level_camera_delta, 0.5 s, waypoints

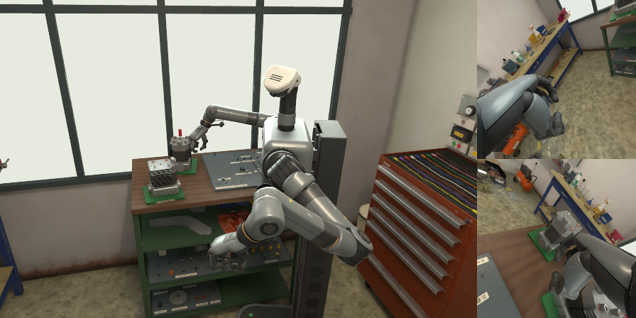R -199 782 1739, -1 100 2, -77 1 -64, 10, tips 17 28 108, 26 64 109, 6 44 74, -13 40 67. L -19 672 739, 0 100 0, 97 0 -25, 10, tips 18 -28 107, 26 -65 109, 6 -44 75, -13 -40 67. Camera 957, 1 43 90, 100 -2 0

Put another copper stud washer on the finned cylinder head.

R667546599499498498501t500500500i499500500m500500500r500500499 L500500500500500500501t500500500i500500500m500500500r500500500
